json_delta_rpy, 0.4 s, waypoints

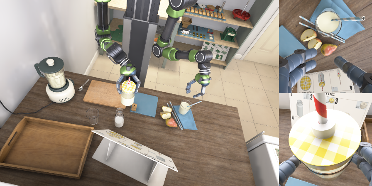R 489 32 277, 79 22 -57, 27 -96 0, 70, tips 0 -41 145, 12 45 147, -12 45 147. L 359 416 219, 26 -22 -94, 64 77 0, 30, tips 0 24 145, 12 -23 146, -12 -23 147. Base. Camera 1080 94 1010, -63 0 -78, -15 98 12

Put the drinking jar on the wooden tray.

{"right": {"position": {"x": 97.3, "y": -131.4, "z": 10.4}, "rotation": {"roll": -0.3, "pitch": -0.3, "yaw": -18.0}, "grip": 0.43, "thumb": {"thumb_x": 0.0, "thumb_y": 40.2, "thumb_z": -12.7}, "index": {"index_x": 0.0, "index_y": -35.9, "index_z": -7.0}, "middle": {"middle_x": 0.0, "middle_y": -36.0, "middle_z": -8.0}}, "left": {"position": {"x": 0.1, "y": 0.2, "z": -0.1}, "thumb": {"thumb_x": 0.0, "thumb_y": 0.1, "thumb_z": 0.0}, "index": {"index_x": 0.0, "index_y": -0.3, "index_z": 0.0}, "middle": {"middle_x": 0.0, "middle_y": -0.1, "middle_z": -0.1}}, "base": {"forward": 0.1, "left": 0.0, "turn_left": 0.0}}
